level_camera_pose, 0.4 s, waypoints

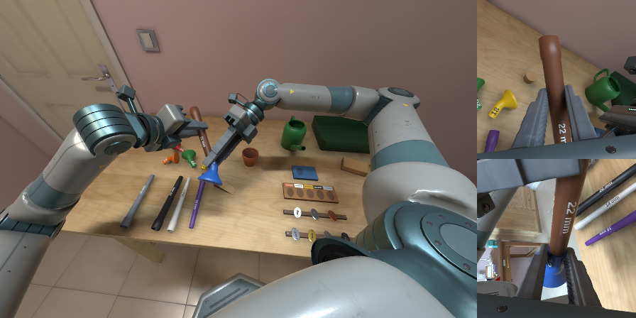R -79 341 311, -64 53 -56, 33 85 42, 25. L -123 298 421, 40 52 76, 75 -66 6, 25. Base. Head -26 46. Camera 548, 0 72 69, 100 0 0
R480585328436553444533585542025 L469575355540552576575434506025 B500500500 E500500

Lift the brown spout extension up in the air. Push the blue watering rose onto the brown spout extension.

R481585327435552445534585541000 L470575355541553574575434505001
